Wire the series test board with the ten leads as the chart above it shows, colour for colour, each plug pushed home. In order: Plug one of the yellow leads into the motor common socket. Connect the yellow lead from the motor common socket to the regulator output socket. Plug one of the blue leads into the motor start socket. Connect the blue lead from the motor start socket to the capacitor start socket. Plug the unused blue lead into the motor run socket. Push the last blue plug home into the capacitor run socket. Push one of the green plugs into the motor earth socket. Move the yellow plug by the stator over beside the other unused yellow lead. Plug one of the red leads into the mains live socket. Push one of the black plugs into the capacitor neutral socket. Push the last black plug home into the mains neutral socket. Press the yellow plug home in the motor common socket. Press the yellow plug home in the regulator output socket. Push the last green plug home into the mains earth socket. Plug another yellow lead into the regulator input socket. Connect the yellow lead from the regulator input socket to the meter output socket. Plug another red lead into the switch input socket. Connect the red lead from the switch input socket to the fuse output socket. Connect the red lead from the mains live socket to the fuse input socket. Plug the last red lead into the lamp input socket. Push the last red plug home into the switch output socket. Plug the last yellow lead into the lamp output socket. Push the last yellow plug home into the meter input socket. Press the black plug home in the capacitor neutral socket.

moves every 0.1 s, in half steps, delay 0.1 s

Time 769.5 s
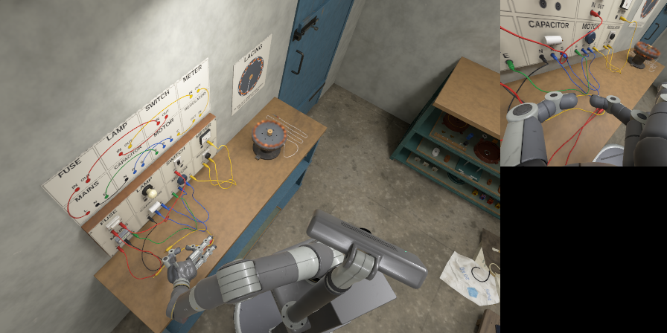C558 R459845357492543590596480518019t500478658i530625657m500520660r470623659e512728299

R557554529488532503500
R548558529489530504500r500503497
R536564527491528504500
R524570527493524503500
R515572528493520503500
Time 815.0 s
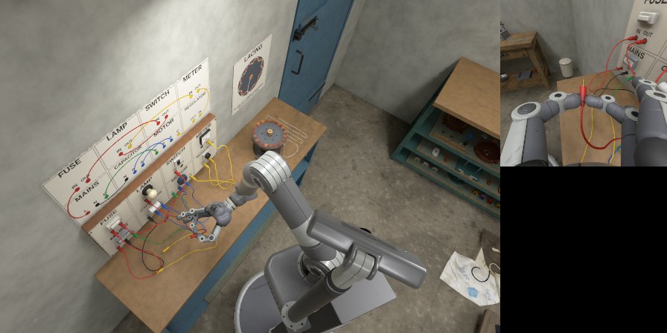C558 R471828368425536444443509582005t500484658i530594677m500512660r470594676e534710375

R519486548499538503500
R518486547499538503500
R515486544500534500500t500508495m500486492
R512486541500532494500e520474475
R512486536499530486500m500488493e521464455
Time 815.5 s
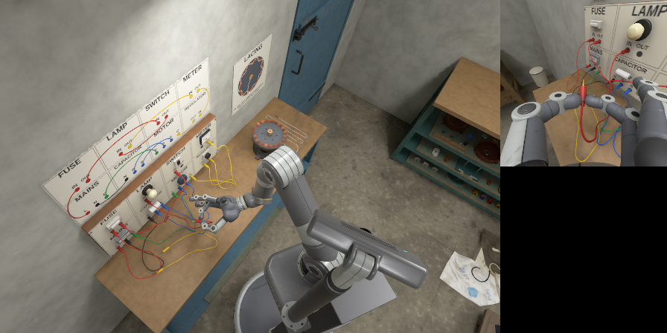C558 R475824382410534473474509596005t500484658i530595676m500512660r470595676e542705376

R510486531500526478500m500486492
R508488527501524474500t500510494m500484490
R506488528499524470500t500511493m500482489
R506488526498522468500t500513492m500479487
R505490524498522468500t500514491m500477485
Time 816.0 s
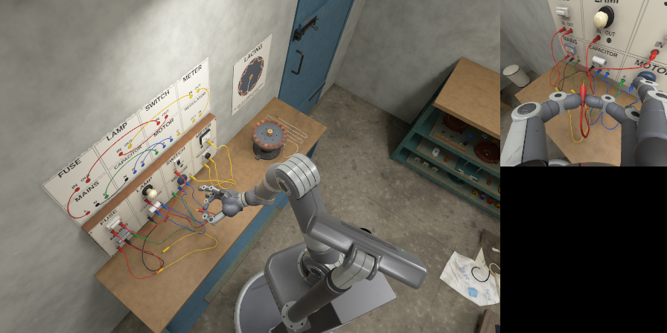C558 R478821391415552495502512599005t500484658i530595676m500512660r470595676e551693360

R506490528499522470500t500516490m500475483
R510492531496524474500
R514494535495526481500
R520500540491528488500
R516504541487528501500
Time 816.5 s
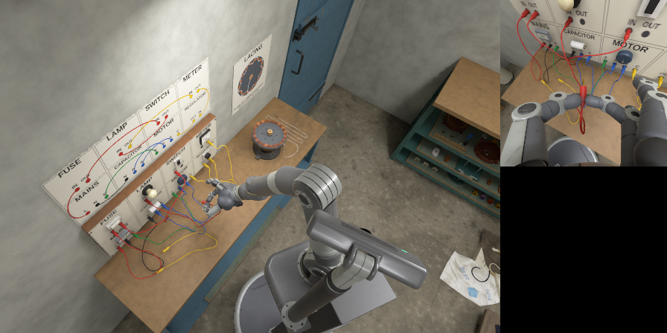C558 R481819400431571510527513596005t500484658i530595676m500512661r470595676e561687350

R507508540487526511500
R498508537490526519500
R488508535492524524500
R483506533494524528500
R479506534494524528500e453528529
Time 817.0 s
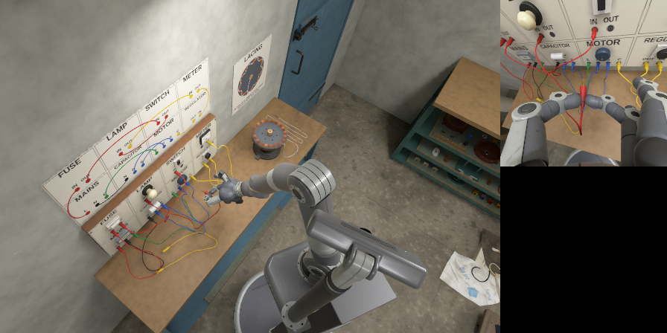C558 R481821411427565520547528584005t500484658i530595676m500512661r470595676e556690355

R478508537495522526500
R471510541496520523500
R465510552498516518500
R457510560501510513500
R452510559503504507500e463536532
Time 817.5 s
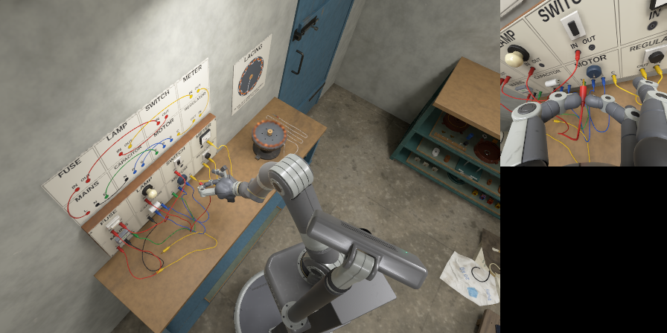C558 R473823422419549532555543572005t500484658i530595676m500512661r470595676e545698364

R453512555501502504500e464534523
R455510544
R457508534
R467506526
R481504516
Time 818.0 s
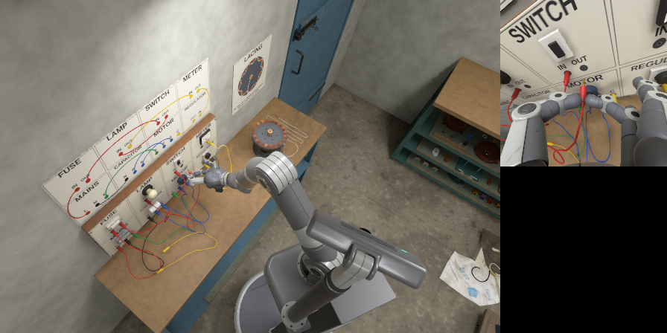C558 R460826436418546534554545571005t500484658i530595676m500512661r470595676e536706371

R490500508t500514491i500499500m500477485r500499500
R496498501t500511493i500497501m500482489r500497501
R498500501t500508495i500496502m500487492r500496501
Rt500507495i500499501m500488493r500499500
Ri500501500r500501500
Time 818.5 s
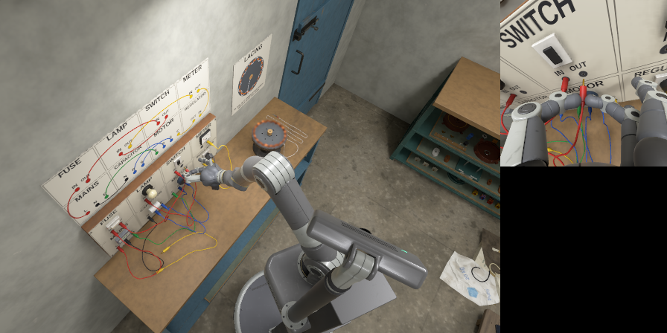C558 R457826439418546534555544571005t500484658i530592677m500512661r470592677e535708372

Rr500502499
hold
hold
R498500501
R494500502503500501500
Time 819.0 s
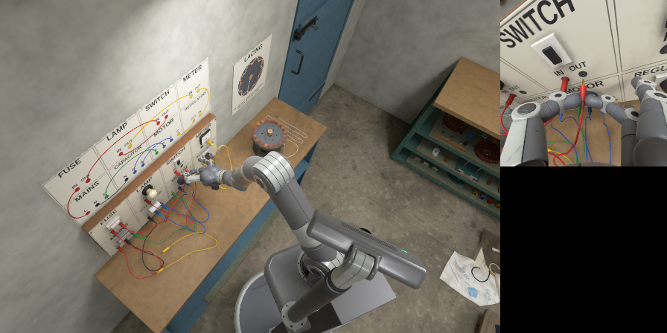C558 R457827439418546534555544571005t500484658i530593677m500512661r470593677e535708372

R491500506i500502499r500501500
R491500506e504502509
R491500506e510500513
R494500507e506502510
R494500507
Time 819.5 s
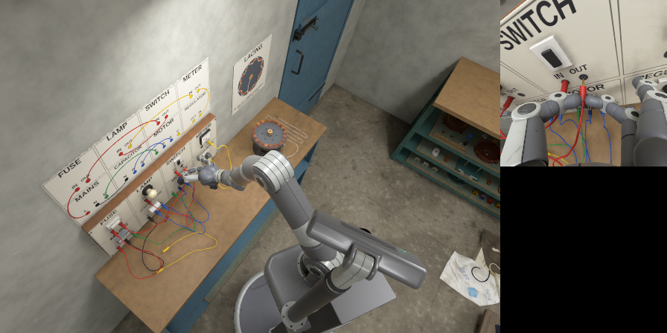C558 R455827440418545535554544571005t500484658i530594676m500512661r470594676e535709374

R493500505
hold
hold
R500498500504502505500t500508495m500487492
R500498500506506509500m500486492
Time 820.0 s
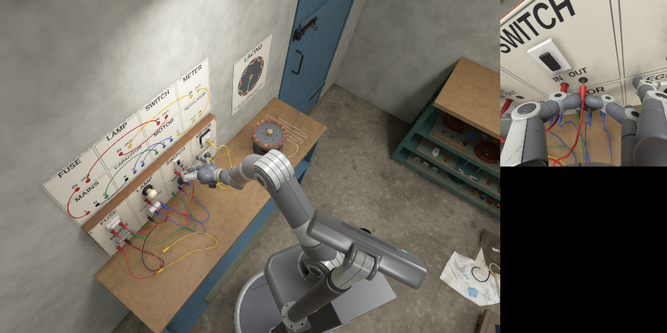C558 R454827441418545535554544572005t500484658i530594676m500512661r470594676e535709375

R500498500506506510500t500508496m500487493
R503494501512508515500
R503494501514510518500
R503496501515512522500t500509495m500485491
R503494501518512523500t500511493m500483489
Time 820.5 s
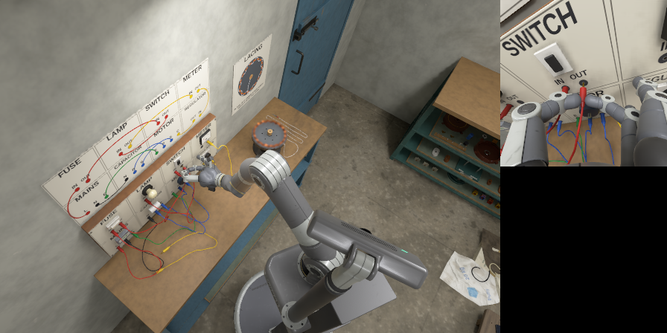C558 R454825441416532544554544572005t500484658i530594676m500512661r470594676e532713377

R503494503517512521500t500512492m500480487
R501496502517512521500t500514491m500478485
R501496502514510520500t500515491m500476484e479540523
R501498502509506512500t500516490m500475483
hold
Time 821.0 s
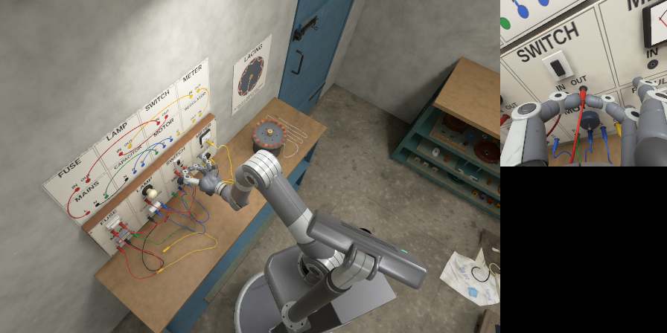C558 R455823442417508556553544572005t500484658i530594676m500512661r470594676e527722383

R501498502501500502500t500514491i500499500m500477485
Rt500515490m500475483
hold
Ri500501500
hold
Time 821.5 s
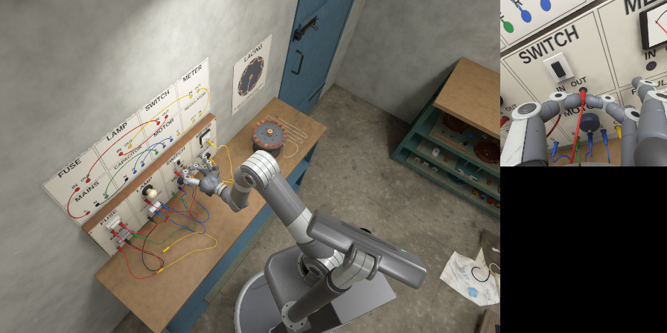C558 R455823442418506556553544573005t500484658i530593676m500512661r470594676e527723383

R495500504499500498500
R490500508497498497500
R487498511496496495500
R484498513496496495500
R484498513496498495500
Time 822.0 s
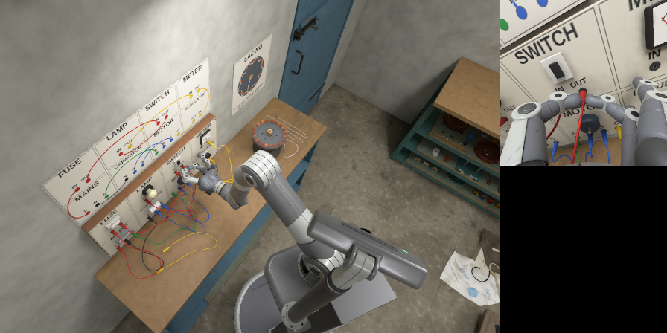C558 R454823443417510555553544573005t500484658i530595676m500513661r470594676e527722383

R480498514496498495500
R480498514498498494500
hold
hold
hold
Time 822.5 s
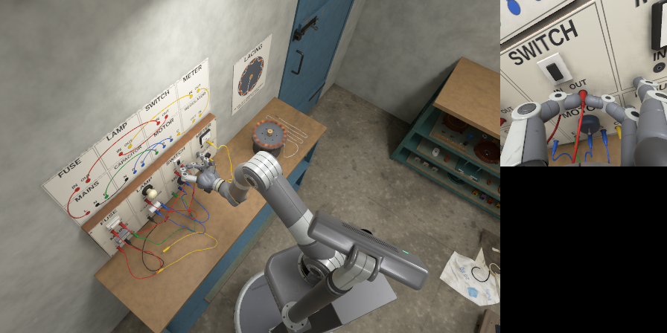C558 R452823444417514554554544572005t500484658i530595676m500512660r470594676e528720381

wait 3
R490498506t500512493m500480487
R493498505t500505498m500492496
R497498503t500499500m500501500
R498498501t500498500m500502500
R502500499t500496500m500503500
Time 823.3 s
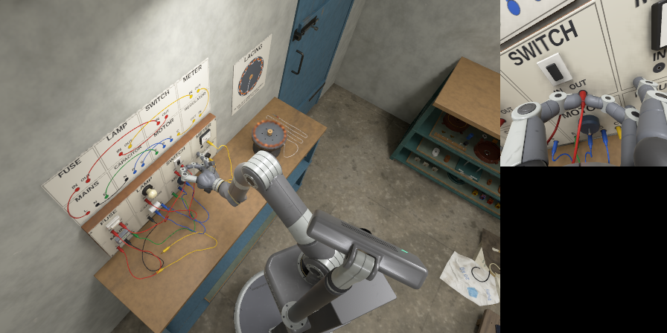C558 R452823444417514554554544572006t500484657i530595676m500513660r470594676e528720381

R505498496t500495500m500504500
R512496491i500507496m500505500r500514493
R521492483t500498500i500520488r500520489
R533488474i500523486m500502500r500523486
R545486467i500519488r500515489e518478491
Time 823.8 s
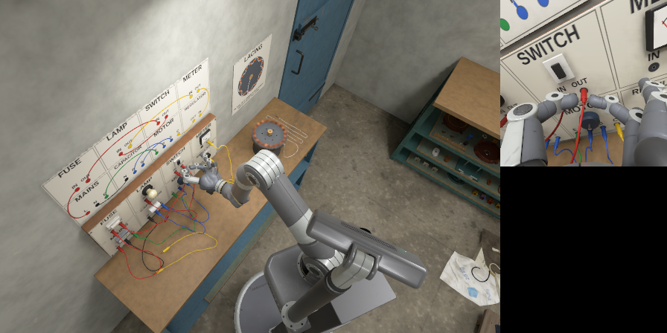C558 R456822441417514553554544572016t500479657i530608669m500518660r470610669e529718381

R555486459i500512491r500510492e520476490
R561488453500498500500r500506495e524476495
R563492452499496498500i500502498r500504496e524476495
R556496452500492494500i500504496e523474489
R541498456499486486500r500501499e525468477
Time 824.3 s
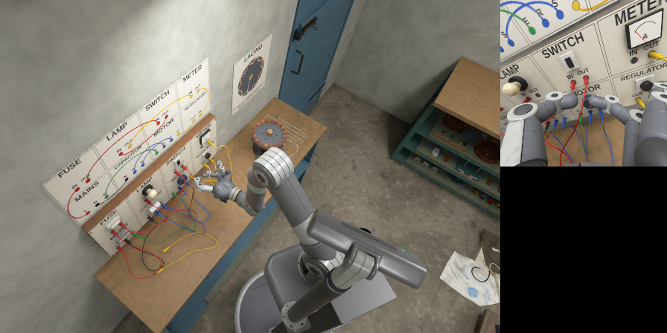C558 R472819429416516552553543573016t500479657i530621660m500518660r470623658e535711378

R527498459498480479500e527460466
R520500462499478475500i500503497
R514502464497476471500
R513500467497476471500
R515500466499476470500i500503497
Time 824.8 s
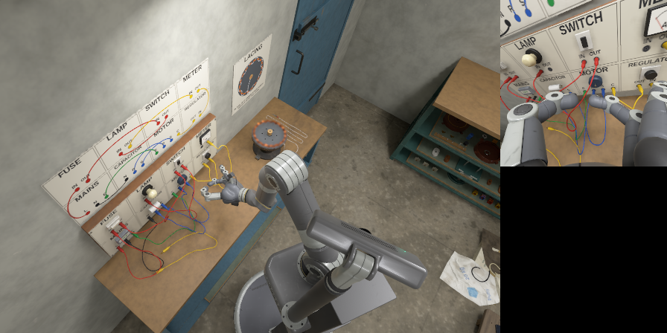C558 R478819418413535535546533582016t500479657i530620661m500518660r470625657e543701369

R513502463497474471500
R509506462498474473500i500503497
R504514460499472477500i500503497
R500520455498468479500i500503497
R496526450498466484500i500503497e489502500
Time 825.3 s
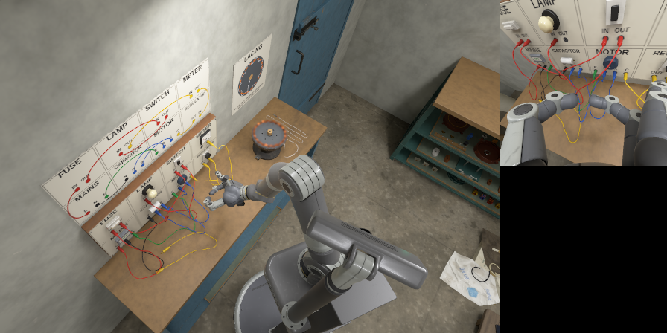C558 R481822406418556513531524592016t500479657i530618663m500519660r470625657e552693360

R492530447497466486500i500503497e478510504
R492534447497466488500e475514508
R492532447497464488500i500505496
R491532445497464488500i500506495
R490532446497464488500i500505496
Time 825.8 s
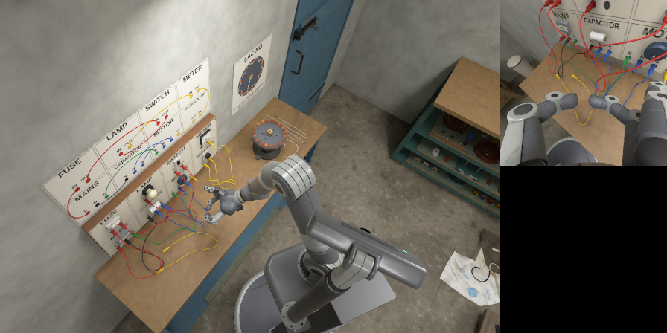C558 R479831391426566486502523597016t500479657i530617664m500519660r470625657e547696361

R489534444497464488500i500505496
R486532443498466490500i500505496
R479534442498466490500i500505496
R474536439499466492500
R466538436502468493500e451528485
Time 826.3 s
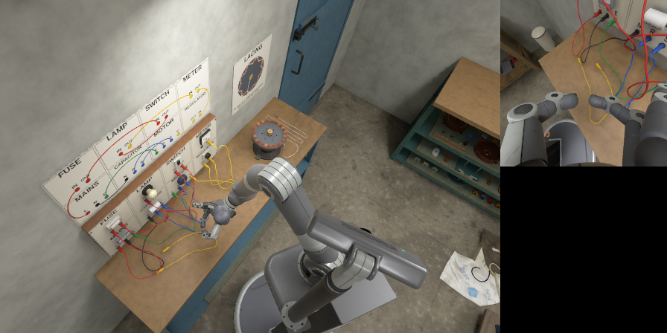C558 R476841374442572462472526592016t500479657i530624658m500519660r470625657e538701363

R463538433502468493500i500502498e449530479
R462538431502468493500e450532481
R462538435502470495500e451534480
R462538442502472495500
R465538449500476496500
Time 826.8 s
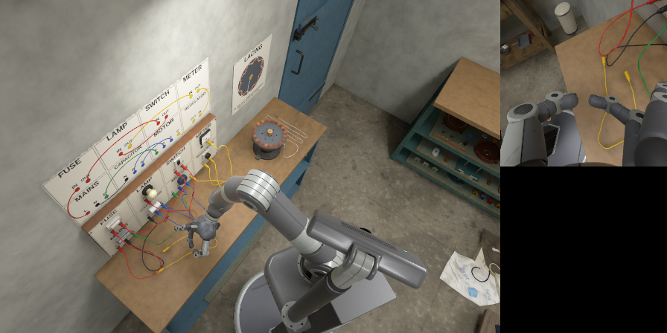C558 R466852356460576448447527580016t500479657i530623659m500519660r470625657e524710358

R469540471501484497500
R471540492502490499500
R473540508
R474540517
R477538518
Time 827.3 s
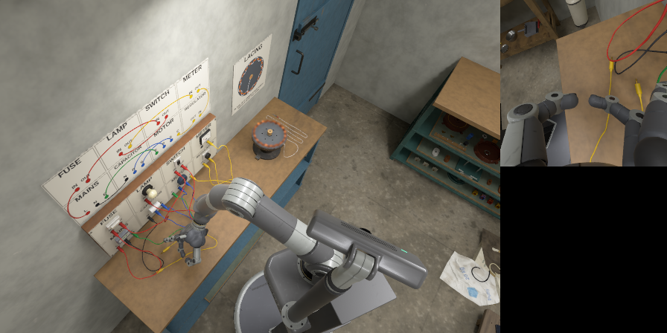C558 R457863351468577444438528574016t500479657i530623659m500519660r470624657e514721357

R481532516
R485522512
R492514507
R497508503
hold
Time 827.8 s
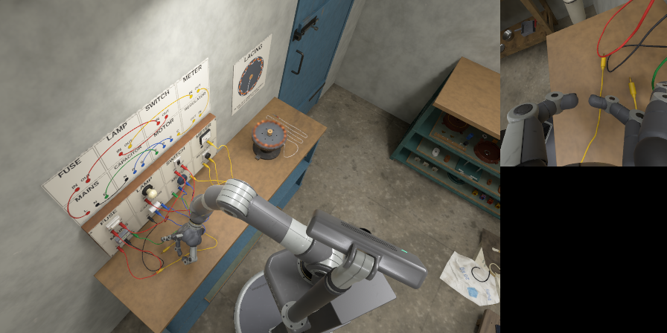C558 R453870354468577445438528574016t500479657i530623659m500519660r470624657e509730361

hold
hold
R501502502496502506500
R502506506492504512500
R507512512488506518500
R507516512483506522500
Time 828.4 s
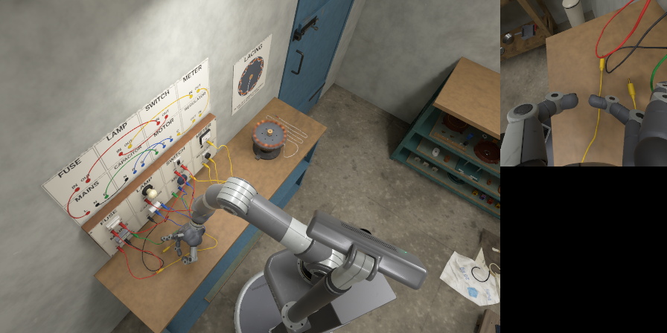C558 R453871355464574443438527574016t500479657i530623659m500519660r470625657e509731364

R504518511486506518500
R503520507492506512500e499532530
R503520501
R502518499499500503500
R505514496
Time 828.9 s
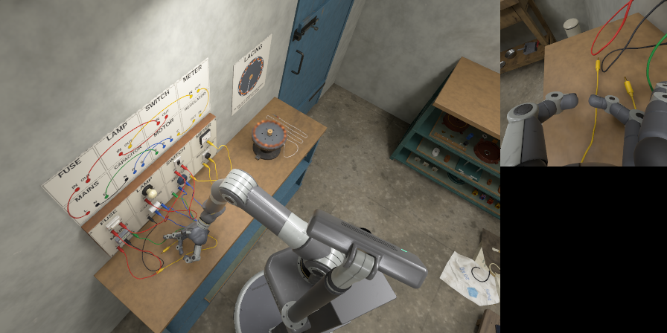C558 R454876357452562438438526574016t500479657i530623659m500519660r470625657e510740375

R510508492
R521504483
R530502473
R535500469
R538500466r500498502
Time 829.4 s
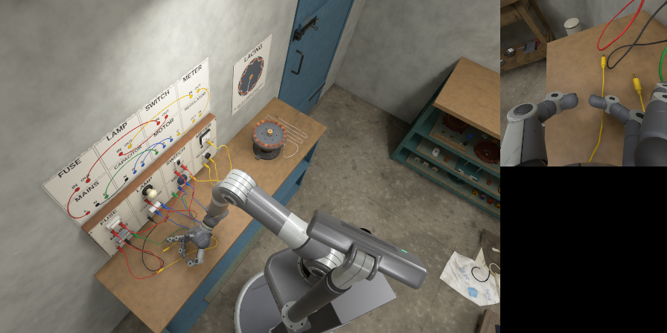C558 R458878354452562438438525574016t500479657i530623659m500519660r470626655e510740375

R540500465r500498502
R540500465
R538500466e499494492
R538500466e498496490
R538502466r500499501
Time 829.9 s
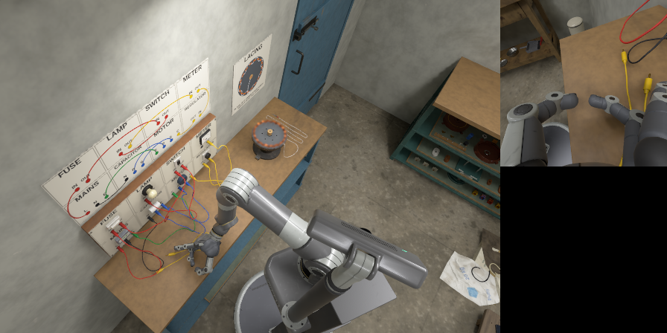C558 R469878344451562439438525574016t500479657i530623659m500519660r470626656e511737374

R538502466
R539500468r500499501
R535500469r500499500
R521498481
R506494493r500499500
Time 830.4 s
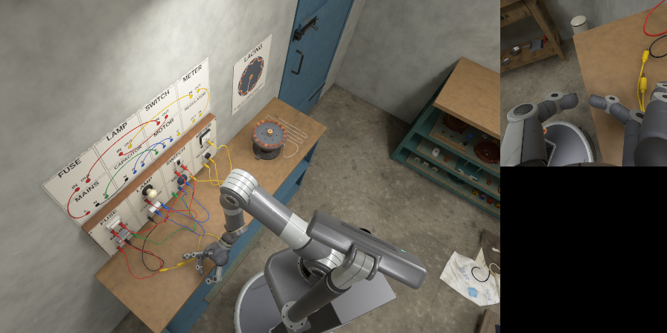C558 R479878335451562439438525574016t500479657i530623659m500519660r470626656e511736373

R493484505r500501499
R487474511r500503496e507476491
R491458510e516460485
R495446504500502500500e526448483
R497454508502508499500e526452483
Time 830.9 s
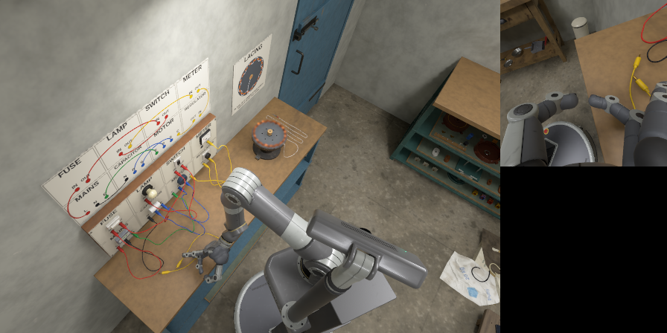C558 R478871336452562438438526574016t500479657i530623659m500519660r470621661e514730371

R496470512506514500500r500505496
R492488518511524500500
R490504523513530501500
R491510527513532501500
R491512527513534501500
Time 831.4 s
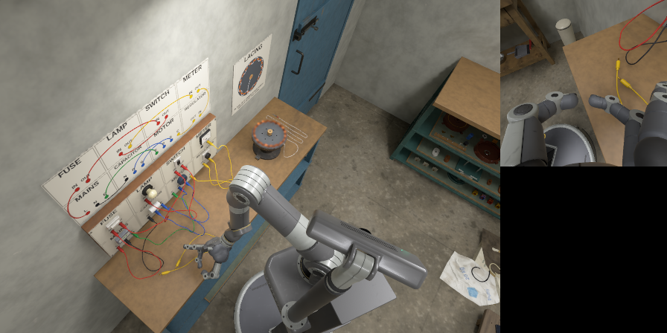C558 R476865340442566452452520585016t500479657i530623659m500519660r470623659e519721367

R491510527516534502500
R491510527515534500500e484504470
R491512525515534500500e478506466
R489512526515534500500e477510464
R491512527515534500500e476514462
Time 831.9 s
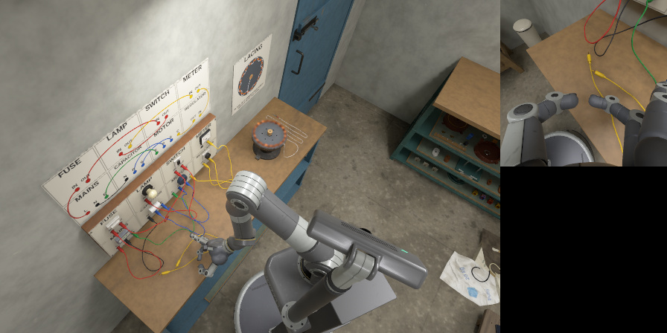C558 R473868349431570482481507598016t500479657i530623659m500519660r470623658e516721362

R489512526516534502500e473516459
R489512526516534502500e474518455
R489512526515532500500e475518452
R490508519513526499500
R494504511509518501500
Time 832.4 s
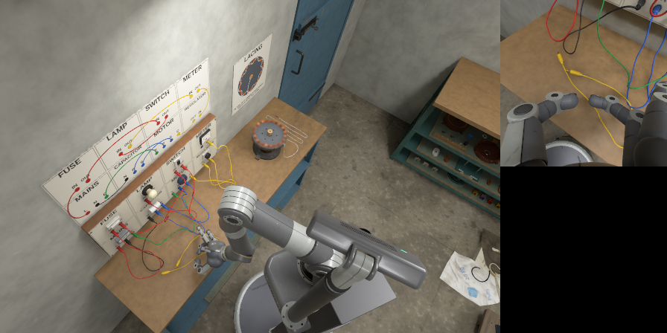C558 R470871357430570513513494599016t500479657i530623659m500519660r470623658e509725351

R498504505
R499502503503504501500
hold
hold
hold
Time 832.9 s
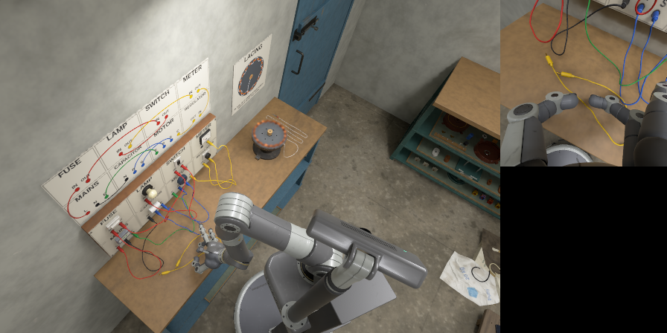C558 R469872359431569522521490597016t500479657i530623659m500519660r470623658e508726347

hold
R500500500500494500500
R502500499500488500500
R503502501501482502500
R503502501501474502500
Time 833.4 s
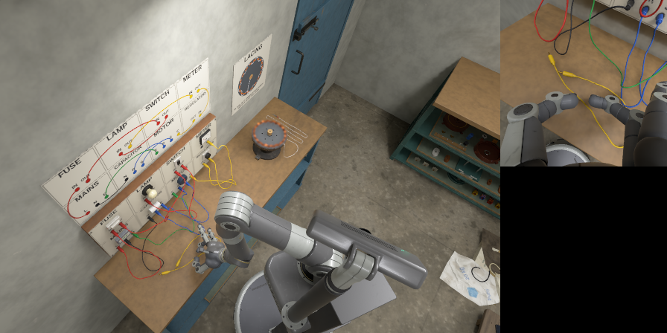C558 R469872359430569518515489598016t500479657i530623659m500519660r470623658e508726348

R503502501501466502500
R503502501501464502500e506506536
R503502501501464502500
R503502501501464502500
R503502501501462502500e506508526
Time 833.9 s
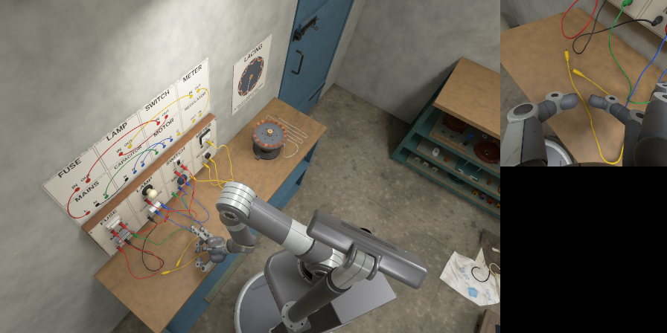C558 R470873358426567496484487598016t500479657i530623659m500519660r470623658e509728358

R501504502501462502500
R494504500501464502500
R490506502499464503500
R486510501498464501500e494518513
R481512501498464501500e490522506
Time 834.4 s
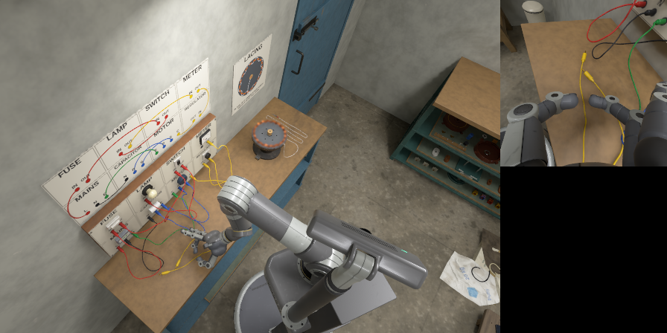C558 R469874358430566471451486586016t500479657i530623659m500519660r470623658e510731364

R478514500499464503500e488528507
R477514501498464501500
R477514501498464501500
R477514501499464503500
R477512501499466503500
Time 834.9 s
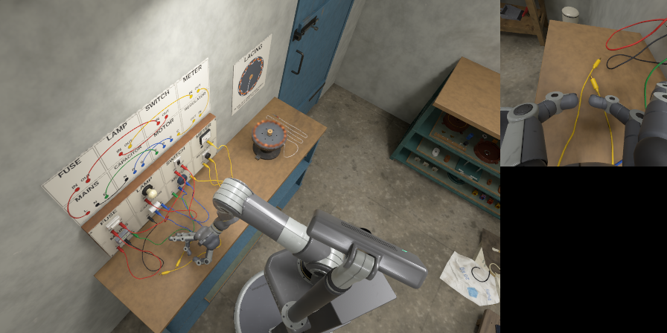C558 R463878357444564448424486564016t500479657i530623659m500519660r470623658e506738366

R480510499500470500500
R487508499500478500500
R491504499500488500500
R496502501500494500500
R500500500
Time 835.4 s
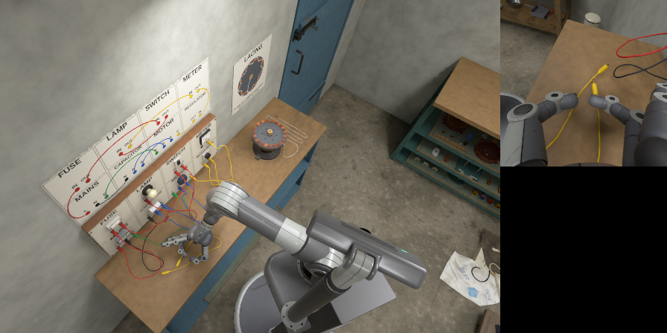C558 R459881357456564437412486546016t500479657i530623659m500519660r470623658e504745367

hold
hold
hold
R493502498
R484504498e493510492
R475510497e490516491
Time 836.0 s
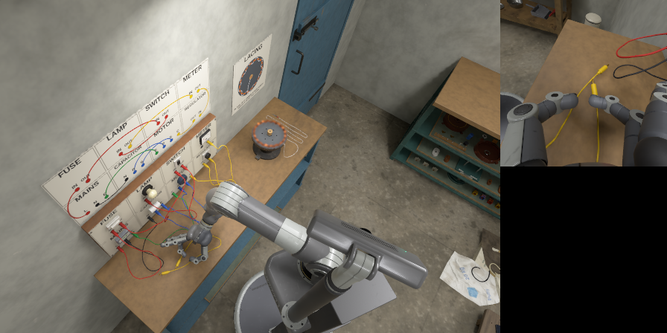C558 R458881357457564436412486546016t500479657i530623659m500519660r470623658e504745367

R468514495e491520493
R464516495
R465516492501498502500
R476518492
R486520492
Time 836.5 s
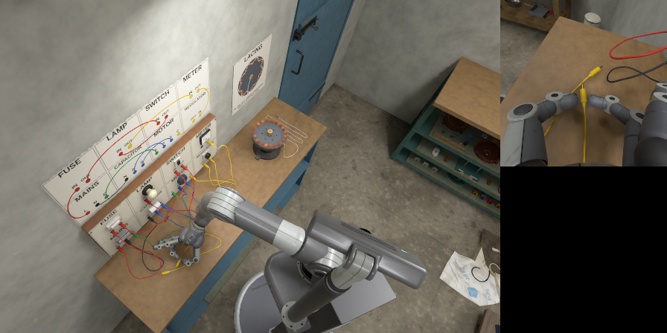C558 R449885355457564436412485545016t500479657i530623659m500519660r470623658e501751365

R494516496500502500500
R497514499
R500510500
R500506500
hold
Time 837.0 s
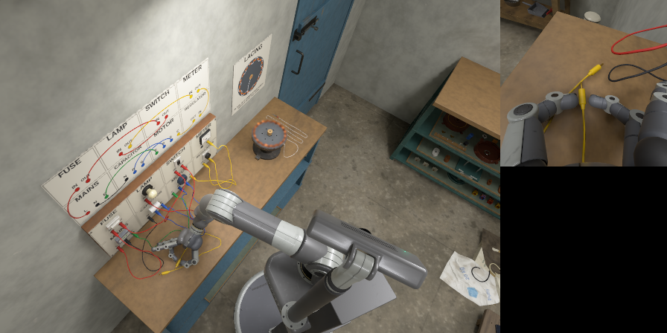C558 R448889354457564436412486545016t500479657i530623659m500519660r470623658e500755365

hold
Rt500499501
hold
hold
hold
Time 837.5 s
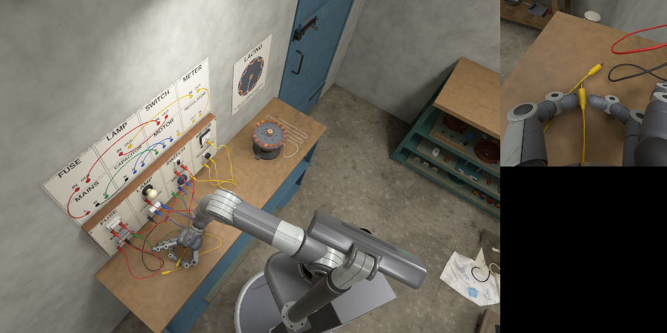C558 R448889354457564436412486545016t500479657i530623659m500519660r470624658e500755365

Rt500503501i500502498m500496500
Rt500505501m500495500
Rt500505500m500495500
Rt500505500m500495500
Rt500505500m500495500
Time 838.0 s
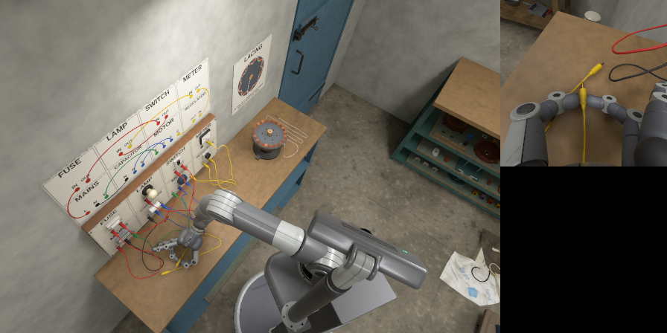C558 R448889354457564436412486545008t500482658i530622659m500514660r470624658e500755365

Rm500495500
Rt500502498m500496498r500501499
Rt500509494i500499500m500486491r500498502
Rt500514491i500496504m500477485r500494505
Rt500517489i500493506m500474482r500491507
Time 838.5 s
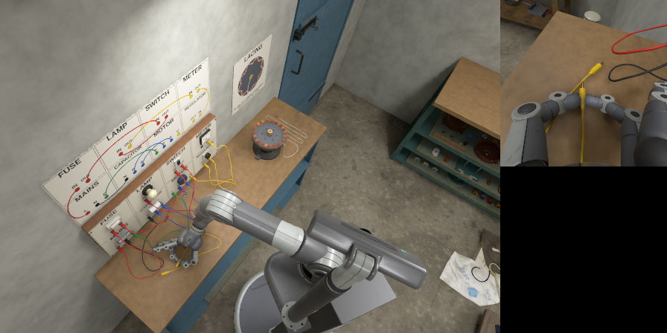C558 R448889354457564436412486545005t500484659i530620662m500512661r470622659e500755365

Ri500493505r500491507
R503500497i500493505
R508494493i500493505r500492506
R512490491i500493505r500492506
R513486490r500492506
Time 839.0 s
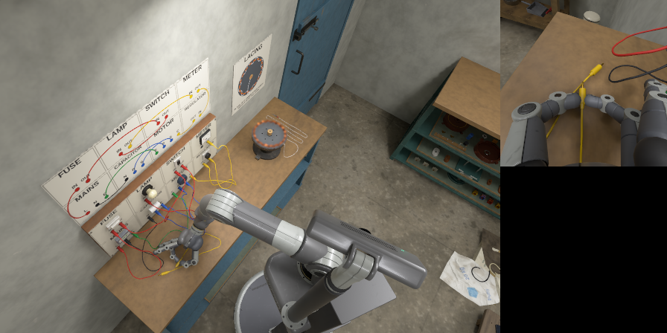C558 R448888353456564437412485546005t500484659i530610669m500512661r470615665e500753365

R512484491i500499501r500492505
R508486493t500515491m500478486r500494504
R505494496t500511493i500499500m500483490r500495503
Rt500509495m500486493r500495503
R502500499i500502499m500486492r500497502
